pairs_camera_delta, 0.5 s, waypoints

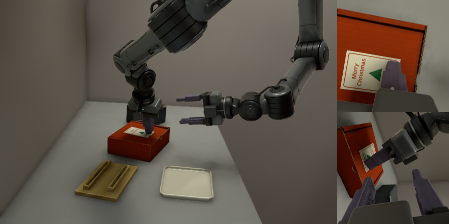R 45 -6 1081, -94 5 35, -14 -96 -24, 60. L -62 55 1146, 8 75 66, 94 16 -30, 0. Base. Camera 475, 6 -95 -30

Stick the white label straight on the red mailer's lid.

R: position x=+0 y=+0 z=+1 rotation rx=+0.2 ry=+0.6 rz=+0.4 | L: position x=-7 y=-30 z=-41 rotation rx=-0.3 ry=-0.6 rz=-0.2 grip=+40 | base forward=+0 left=+0 turn_left=+0.0
